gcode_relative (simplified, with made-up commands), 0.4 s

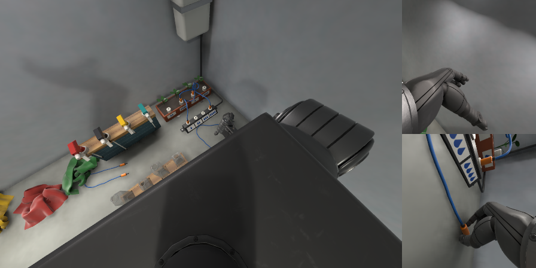R 352 -436 12, -21 -53 -82, 92 -38 0, 13, tips 13 22 105, 12 57 106, 5 37 62, -8 34 56, -18 33 50. L 434 282 710, 77 -56 -31, -60 -80 -3, 81, tips 13 10 103, 18 -89 104, 3 -89 105, -11 -90 102, -24 -88 86. Base. Head -34 66. Camera 101 -32 783, 34 -23 -91, -56 -83 0

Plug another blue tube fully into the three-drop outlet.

T1 G91 G1 X1.2 Y1.0 Z0.3 A-7.8 B3.5 C-2.7 S12.4
T2 G91 G1 X0.4 Y-0.3 Z-0.1
